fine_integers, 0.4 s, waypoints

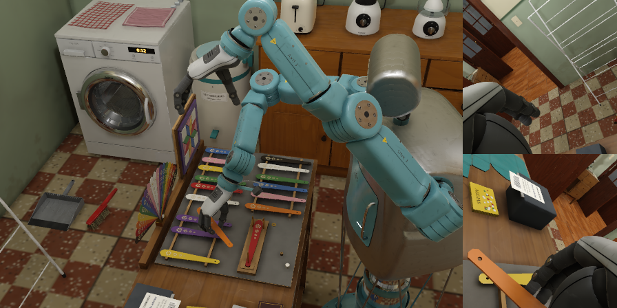R 539 -84 105, 2 0 -100, 89 45 1, 18, tips 15 30 125, 24 62 125, 7 63 125. L 534 51 636, 0 0 -100, -100 0 0, 96, tips 15 12 123, 21 -106 124, 4 -106 125. Base. Camera 574 944 1225, -7 -77 -63, -99 12 -4
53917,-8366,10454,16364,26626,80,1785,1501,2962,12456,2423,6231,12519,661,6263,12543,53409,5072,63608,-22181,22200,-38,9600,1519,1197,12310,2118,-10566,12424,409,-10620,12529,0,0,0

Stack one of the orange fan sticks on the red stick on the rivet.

48301,-7368,10542,22467,21433,20,315,1510,3556,12331,2387,5991,12460,640,5910,12424,53411,5091,63620,-22179,22197,-41,9600,1519,1197,12310,2118,-10566,12424,409,-10620,12530,-10,-4,0
